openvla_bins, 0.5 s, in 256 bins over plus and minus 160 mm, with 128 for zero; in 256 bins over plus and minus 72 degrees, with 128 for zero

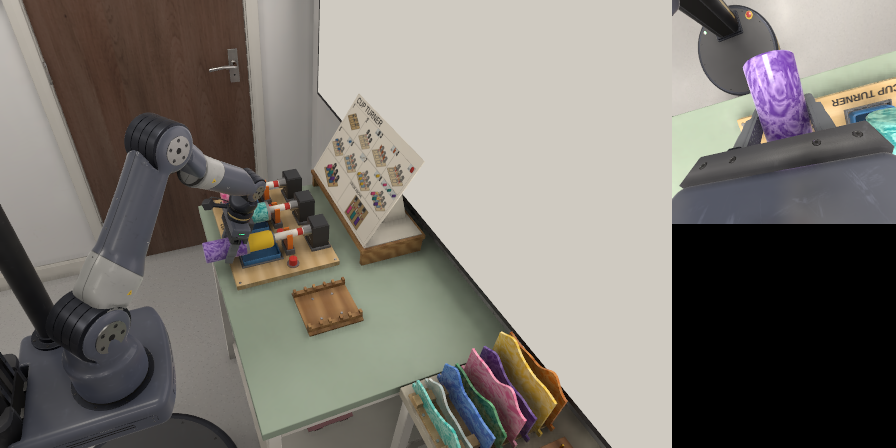R -304 75 1300, -37 78 51, -37 -62 69, 58. Base. Camera 977, 5 -76 -65

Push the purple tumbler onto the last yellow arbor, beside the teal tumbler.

174 118 144 128 128 128 110 128 128 128
